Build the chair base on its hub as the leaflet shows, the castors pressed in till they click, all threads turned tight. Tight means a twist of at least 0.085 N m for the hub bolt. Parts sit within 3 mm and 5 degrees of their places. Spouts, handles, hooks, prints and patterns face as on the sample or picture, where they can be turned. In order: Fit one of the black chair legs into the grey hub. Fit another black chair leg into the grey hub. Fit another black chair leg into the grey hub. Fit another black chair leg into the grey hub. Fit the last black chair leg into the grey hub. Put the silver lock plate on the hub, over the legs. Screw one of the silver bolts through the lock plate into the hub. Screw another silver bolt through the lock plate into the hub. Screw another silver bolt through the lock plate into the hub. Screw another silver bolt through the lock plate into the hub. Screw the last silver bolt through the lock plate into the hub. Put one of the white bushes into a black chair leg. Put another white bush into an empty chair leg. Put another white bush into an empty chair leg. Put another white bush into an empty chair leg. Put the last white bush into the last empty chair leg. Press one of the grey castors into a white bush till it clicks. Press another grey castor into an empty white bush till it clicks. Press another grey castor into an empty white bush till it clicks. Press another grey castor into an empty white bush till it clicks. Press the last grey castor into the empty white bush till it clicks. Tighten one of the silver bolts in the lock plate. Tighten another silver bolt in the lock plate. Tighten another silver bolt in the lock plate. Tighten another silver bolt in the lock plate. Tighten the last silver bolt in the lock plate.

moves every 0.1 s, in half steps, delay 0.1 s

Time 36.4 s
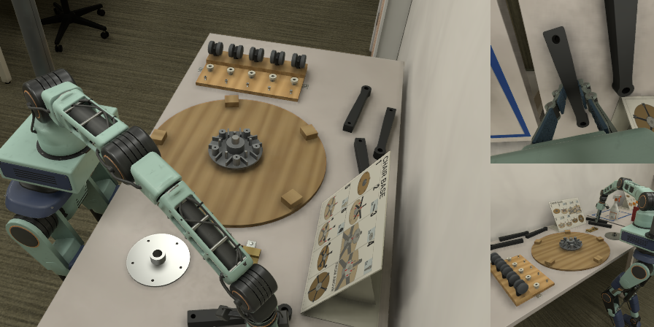C544 R517776380518598500500500600028e444678437

R500470500
R499444506498504499500
R493426519500510500500
R486418545500520500500
R480426574502532501500
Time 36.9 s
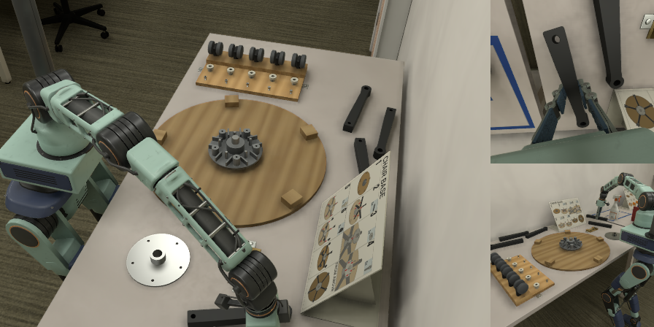C544 R516765382518598499503501600028e443667439

R473446596501542503500
R468468608501548503500
R465488613502550501500
R464496614503550502500
R464500614503550502500
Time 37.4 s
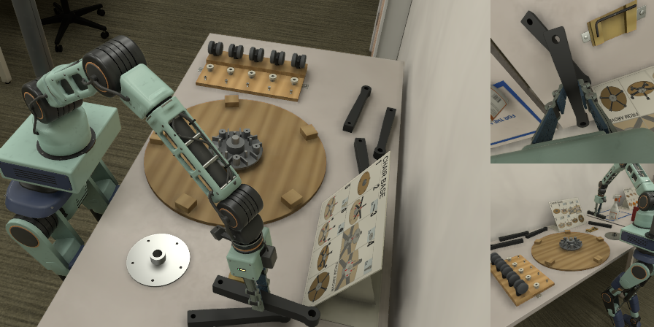C544 R509753407517598492542501591028e439636458

R467500614502550501500
R467498614501552503500
R467498614501552503500
R467500614502552501500
R468500612502550501500
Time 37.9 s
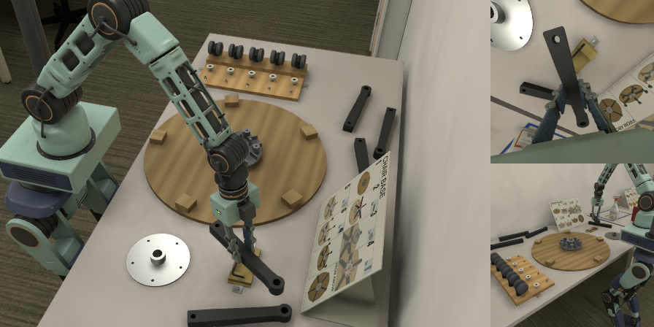C544 R500753438511598485579500561028e440623484

R468498612502550501500
R468498612502552501500
R467500614502552501500
R467500614502550501500
R468498612500550500500
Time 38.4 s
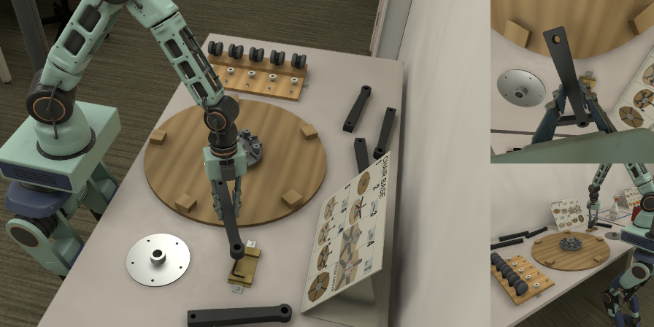C544 R490753469504598483599499516028e437618508

R468498612500550500500
R467500614500552500500
R468504612502552501500
R468510608502548501500
R471514595500542500500
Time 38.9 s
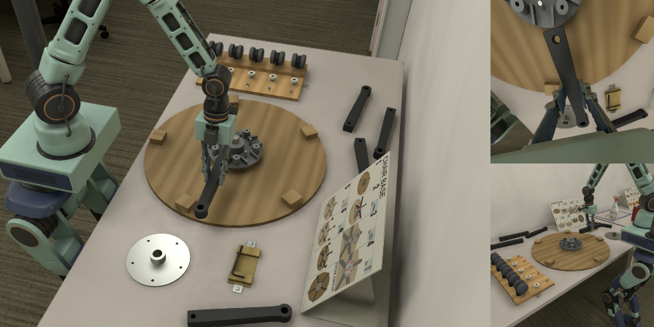C544 R481753500495599483595499468028e430617528

R480520570500530500500
R489522540503518499500
R497516517503508499500
hold
R500500500500500500500
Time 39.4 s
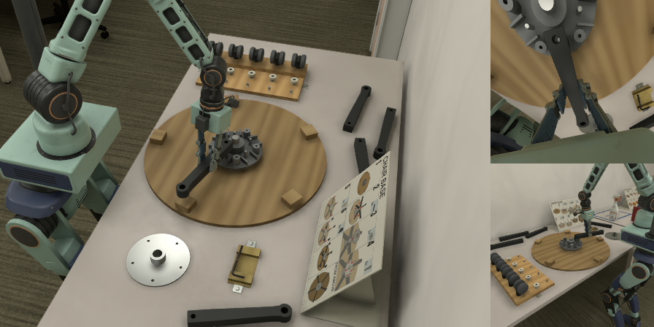C544 R476759516492599486584499446028e429620537

hold
hold
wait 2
R501508498497500501500
R499516497494500501500
R499520497
